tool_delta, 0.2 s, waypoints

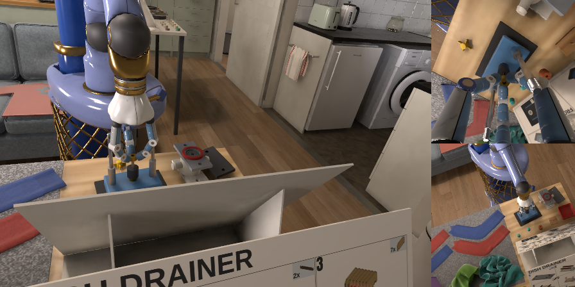R -139 378 545, 0 100 0, 46 0 -89, 12, tips 0 -12 146, 13 7 146, -13 8 146. Base. Camera 1285, 6 52 85, 99 -12 0

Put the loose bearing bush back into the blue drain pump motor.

R500500513500500500488t500507496i490495495m510494494 B500500500
